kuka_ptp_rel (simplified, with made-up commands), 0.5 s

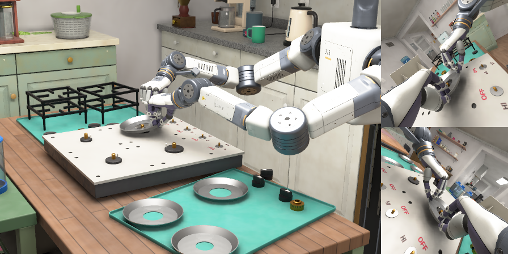R joints 35 51 -20 88 93 -59 -39, 620 -301 102, 25 30 -92, 63 67 39, 0, tips 15 36 123, 24 50 125, 5 49 123, -10 43 56, -22 42 51. L joints 65 3 -67 72 54 -41 7, 628 -200 101, 20 -34 -92, -51 77 -39, 0, tips 15 -39 123, 22 -54 125, 6 -51 125, -10 -43 56, -22 -41 51. Torso joints 643. Base. Camera 1020 1485 628, -27 -92 -30, -96 28 1

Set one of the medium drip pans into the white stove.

R: PTP_REL {A1 -1.40, A2 -0.44, A3 0.10, A4 -0.30, A5 -0.05, A6 0.95, A7 -1.20}
L: PTP_REL {A1 -1.10, A2 0.09, A3 -0.36, A4 -0.34, A5 -0.47, A6 1.05, A7 -0.43}
